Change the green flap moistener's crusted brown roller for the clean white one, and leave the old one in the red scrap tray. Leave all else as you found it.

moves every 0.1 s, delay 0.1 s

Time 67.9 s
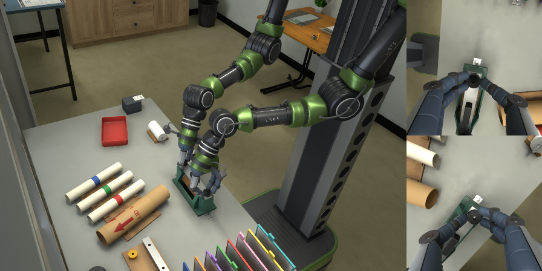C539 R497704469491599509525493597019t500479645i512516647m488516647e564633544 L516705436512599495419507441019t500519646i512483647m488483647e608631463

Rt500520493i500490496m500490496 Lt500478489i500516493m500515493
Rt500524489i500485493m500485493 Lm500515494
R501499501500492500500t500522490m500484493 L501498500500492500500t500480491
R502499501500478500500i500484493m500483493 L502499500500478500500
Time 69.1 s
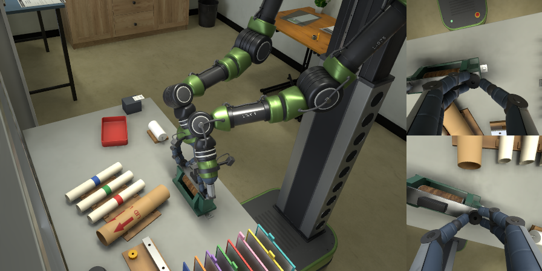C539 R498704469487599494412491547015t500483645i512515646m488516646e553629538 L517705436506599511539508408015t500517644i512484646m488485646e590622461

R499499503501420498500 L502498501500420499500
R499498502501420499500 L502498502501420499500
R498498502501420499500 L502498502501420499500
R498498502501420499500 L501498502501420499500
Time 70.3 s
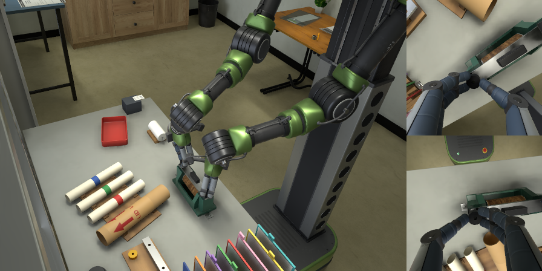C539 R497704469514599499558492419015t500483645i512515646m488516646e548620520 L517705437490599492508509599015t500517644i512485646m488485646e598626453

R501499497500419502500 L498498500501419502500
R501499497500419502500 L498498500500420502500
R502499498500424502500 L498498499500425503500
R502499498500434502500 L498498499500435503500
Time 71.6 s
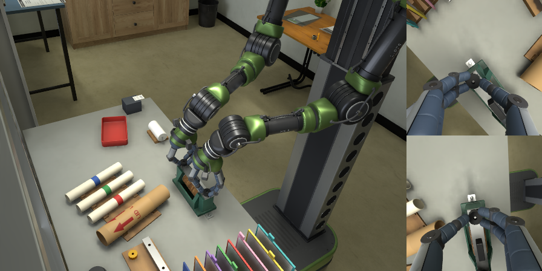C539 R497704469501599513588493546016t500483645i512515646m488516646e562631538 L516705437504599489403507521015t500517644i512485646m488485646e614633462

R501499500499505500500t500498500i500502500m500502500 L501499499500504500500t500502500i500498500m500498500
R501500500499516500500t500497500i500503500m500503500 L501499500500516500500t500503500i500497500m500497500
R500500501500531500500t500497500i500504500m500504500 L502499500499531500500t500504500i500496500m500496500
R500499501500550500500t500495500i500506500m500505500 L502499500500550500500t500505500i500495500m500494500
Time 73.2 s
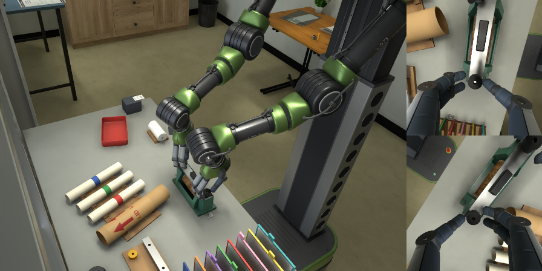C539 R497704469505599488451492413031t500475646i512523647m488523647e541617521 L517705436488599507593508536031t500524646i512477646m488477646e583617451

R503499501500578499500 L501498501499579499500
R503499501500578499500 L501498501499579499500
R503499501500579499500 L501498500499579499500
R503499500499579499500 L501499500499579499500
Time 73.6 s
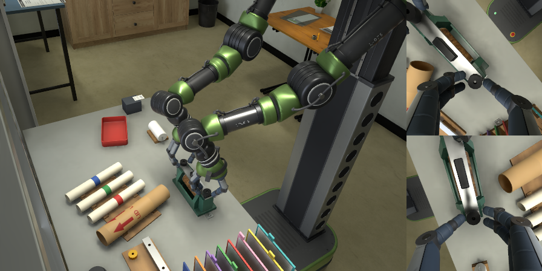C539 R497704469495599488404492472031t500475646i512523647m488523647e543622528 L517705436496599513592508461031t500524646i512477646m488477646e581616455

R503499500499579500500 L501499500499579500500
R503499499499578500500 L501499501499579500500
R503499499499578500500 L501499501499578500500
R502499499499578500500 L501499501499578500500
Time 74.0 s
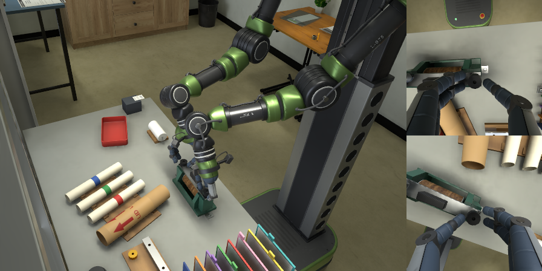C539 R497704469488599496418492556031t500475646i512523647m488523647e553629538 L516705436508599511528508404031t500524646i512477646m488477646e589622461

R502499498499577500500 L501499501499577501500
R501499498498569501500 L501499500499569501500
R501499497498557501500 L501499500499557502500
R500499498498537501500 L500499500499536502500
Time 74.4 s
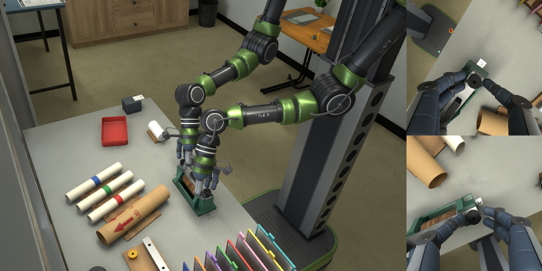C539 R497704469489599507489492599031t500475646i512523647m488523647e561632543 L517705437513599501446508417031t500524646i512477646m488477646e602629463

L500499500499519501500
hold
L500499500500502500500
hold
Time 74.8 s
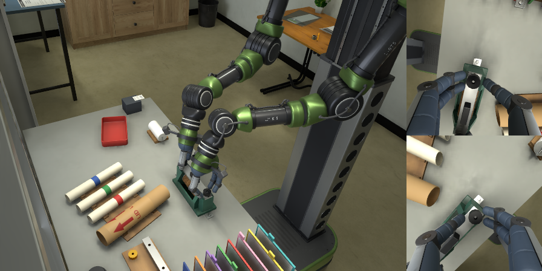C539 R497704468491599508521494598031t500475646i512523647m488523647e563633544 L516704436512599496422507438031t500524646i512477646m488477646e607631463

hold
R502499501500501500500t500505500i500495500m500495500 L502500501t500494500i500505500m500504500
R502499501501502500500 L502500501500501500500
Rt500505500m500495500 L502500501500502500500t500494500m500504500
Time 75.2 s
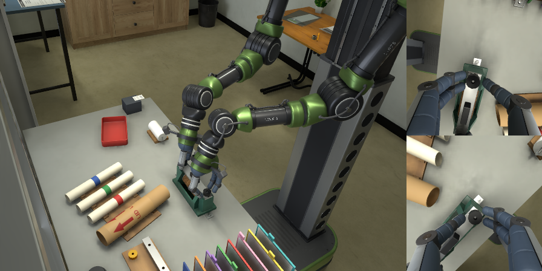C539 R497704468491599509521493597027t500477646i512522647m488521647e563633544 L516705436512599496422507438027t500522646i512478646m488478646e607631463

R501499501500502500500t500505500i500495500m500495500 L501499501500503500500t500494500i500505500m500504500
R501499501500502500500t500505500i500495500m500495500 Lt500499499i500504500m500504500
R501499501500500500500t500501500i500495500m500495500 L501499500500500500500t500500499i500505500m500504500
R501499501500487500500t500504498i500497499m500497499 L502499500500487500500i500499500m500505500
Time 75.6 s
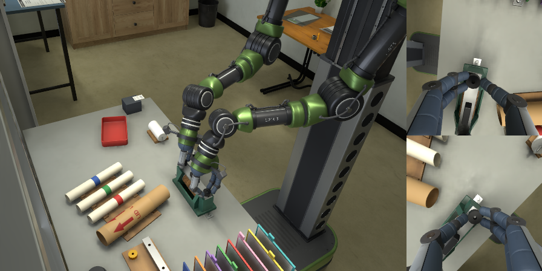C539 R497704468492599509524493597019t500481646i512517647m488517647e564633544 L516705436512599496420507440019t500518646i512483647m488482647e608631463

R502500501500470500500t500513495i500492497m500491497 L501499500500470500500t500494498i500503499m500502499
R502500501500450500500t500521491i500486494m500487494 L501500499500450500500t500486495i500508497m500507497
R502500502500435500500t500523490i500484494m500486494 L501500499500435500500t500485495i500509497
R501499502500426500500i500484493m500486494 L502499499500426500500t500485494i500510496m500508497
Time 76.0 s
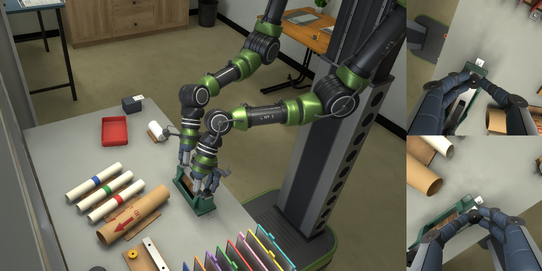C539 R498704469489599507489492599015t500482645i512516646m488514646e562633544 L517705436513599501446508416016t500517645i512484646m488485646e604630463

R501499502499422500500 L502499499499422500500t500484494i500512496m500509497
R501498502499420499500 L503499500499420499500t500482493i500513495m500511496
R500498502499420499500 L503498500499420499500t500481491i500515494m500513495
R500498502500420498500 L503498501500420499500t500480491
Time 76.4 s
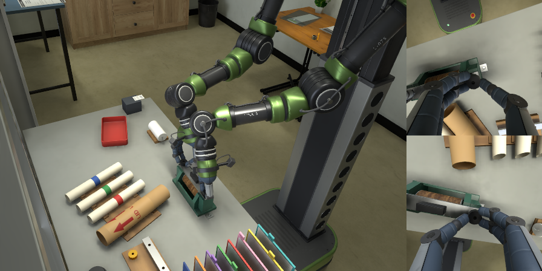C539 R498704469487599495417492556015t500483645i512516646m488514646e555630539 L517705436507599510528508404015t500516645i512485646m488485646e591623461

R500498502501420499500 L503498501500420499500
R499498502501420499500 L502498501501420499500
R499498501501420499500 L502498502501421499500
R499498501501420499500 L502498502501421499500
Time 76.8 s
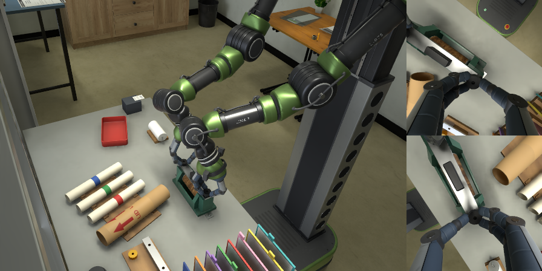C539 R498704469495599487405492471015t500483645i512515646m488514646e545623529 L517705436497599512592508462014t500516645i512485646m488485646e582617456

R499498501501420500500 L501498502501420500500
R499498500501420500500 L501498502501420500500
R499498500502420501500 L501498502501420500500
R499498499502420501500 L500498502502420501500
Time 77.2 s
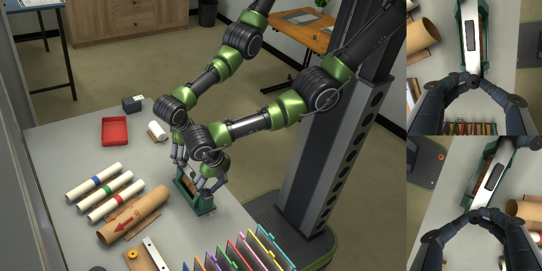C539 R497704469509599489473492404015t500483645i512515646m488514646e542616519 L518705436488599503582508557014t500516645i512485646m488485646e587619451

R500498499501420501500 L500498502502420501500
R500498499501420501500 L499498502501420501500
R500498499501419501500 L499498502501420501500
R501499499501419502500 L499498501501419502500
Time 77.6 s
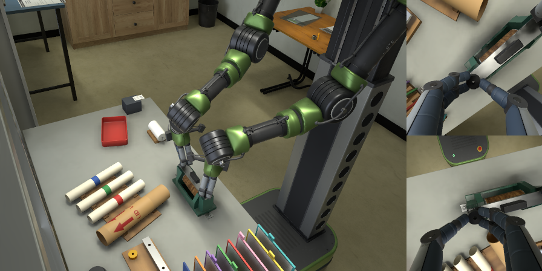C539 R497704469514599498548491413015t500483645i512515646m488514646e547619520 L517705437490599494519508598014t500516645i512485646m488485646e597625453

R501499499500419502500 L499498501501419502500
R502499499500420502500 L499499500500419502500
R502498499500422502500 L499498500500421502500
R502498499500430502500 L499498500500430503500
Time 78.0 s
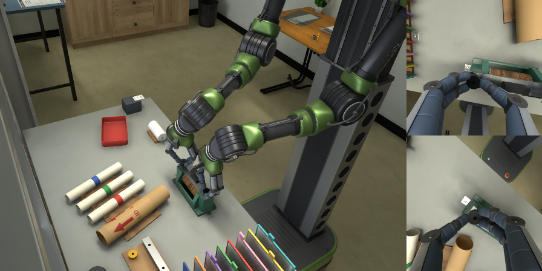C539 R497704469510599509598491483014t500483645i512515646m488514646e556627528 L517705437499599487435509575014t500516645i512485646m488486646e609631458

R502498500499442502500 L500498500500442503500
R502498500499462502500 L500498500500462503500
hold
R501498500499492501500
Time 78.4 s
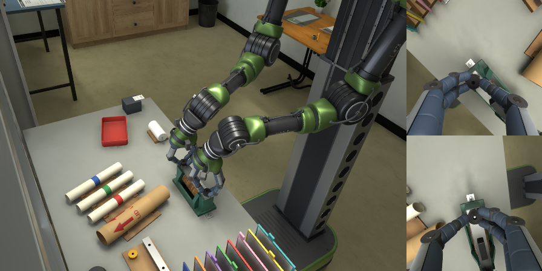C539 R497704469502599513590493542014t500483645i512515646m488514646e562631537 L517705437505599489403507524014t500516645i512485646m488485646e613633461

hold
hold
hold
hold
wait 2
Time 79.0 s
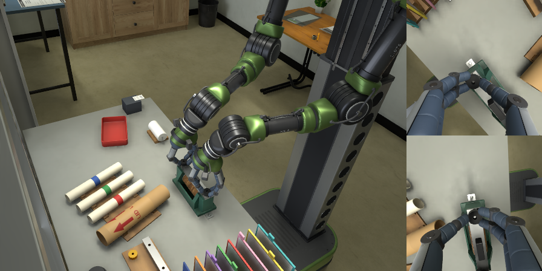C539 R497704469501599512589493546014t500483645i512515646m488514646e563632539 L516705437504599489402507521014t500516645i512485646m488485646e614633462

hold
Lt500481492i500516494m500513495
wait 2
R501498501500501500500t500511496i500492497m500493497 Lt500490497i500508497m500507498
Rt500499500i500499500m500499500 L501499500500501500500t500499500i500501500m500501500
R501498501500502500500t500498500i500501500m500501500 L501499500500502500500t500501500i500499500m500499500
R501498501500504500500t500497500i500502500m500503500 L501499500500505500500t500502500i500497500m500497500
R501498501500516500500t500497500i500503500m500504500 L502499501500516500500t500503499i500496499m500496499
